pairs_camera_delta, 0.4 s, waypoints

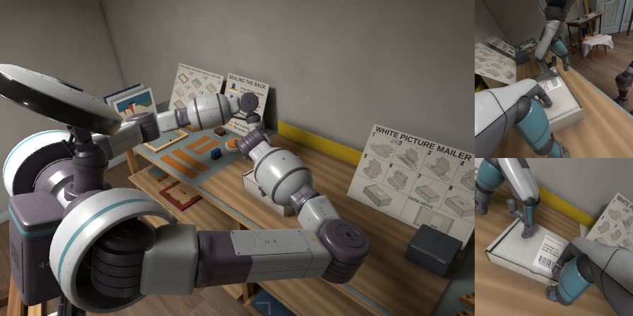R 124 121 1273, -7 88 47, 85 -19 49, 16, tips 21 32 154, 23 82 154, 9 54 92. L 78 17 1431, -12 85 51, -64 -46 62, 68, tips 21 2 153, 22 -117 155, 9 -55 93. Base. Camera 938, -9 -82 -57

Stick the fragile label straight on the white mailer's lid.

R: position x=+23 y=-10 z=+16 rotation rx=-0.2 ry=-0.2 rz=+0.2 grip=+1 thumb thumb_x=+0 thumb_y=+0 thumb_z=+0 index index_x=+0 index_y=+2 index_z=+1 middle middle_x=+0 middle_y=+0 middle_z=+0 | L: position x=+1 y=+6 z=+4 rotation rx=+0.8 ry=-0.7 rz=+0.9 grip=+1 thumb thumb_x=+0 thumb_y=+0 thumb_z=+0 index index_x=-1 index_y=-2 index_z=-1 middle middle_x=+0 middle_y=+0 middle_z=+0 | base forward=+0 left=+0 turn_left=+0.0
